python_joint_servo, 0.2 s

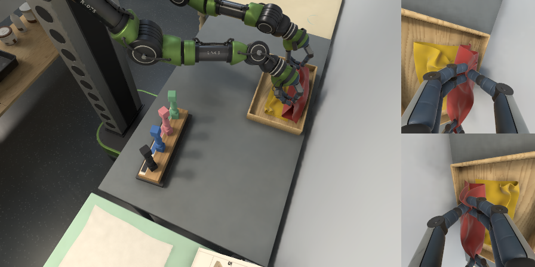R joints -25 29 59 -47 -30 -128, 754 19 73, 47 1 -88, -88 -3 -47, 0, tips 0 -7 146, 12 5 147, -12 6 148. L joints -3 19 75 -20 -28 -156, 746 206 71, 46 2 -89, 88 14 46, 0, tips 0 8 143, 12 -9 145, -12 -8 144. Torso joints 677. Base. Camera 670 -625 841, -19 44 -88, 92 39 0
right.servo_j([-0.437, 0.507, 1.025, -0.826, -0.524, -2.234])
right.gripper.move(0.000)
right.move_thumb(0.000, -0.007, 0.146)
right.move_index(0.012, 0.005, 0.147)
right.move_middle(-0.012, 0.006, 0.148)
left.servo_j([-0.058, 0.323, 1.310, -0.342, -0.485, -2.715])
left.gripper.move(0.000)
left.move_thumb(0.000, 0.008, 0.143)
left.move_index(0.012, -0.009, 0.145)
left.move_middle(-0.012, -0.008, 0.144)
torso.move(0.677)
base.move(0.000, 0.000, 0.000)

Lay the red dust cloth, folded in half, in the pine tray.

right.servo_j([-0.447, 0.470, 1.045, -0.721, -0.578, -2.312])
right.move_thumb(0.000, 0.011, 0.137)
right.move_index(0.012, -0.009, 0.141)
right.move_middle(-0.012, -0.010, 0.141)
left.servo_j([-0.059, 0.282, 1.327, -0.301, -0.544, -2.751])
left.move_thumb(0.000, 0.000, 0.139)
left.move_index(0.012, -0.002, 0.142)
left.move_middle(-0.012, -0.002, 0.142)
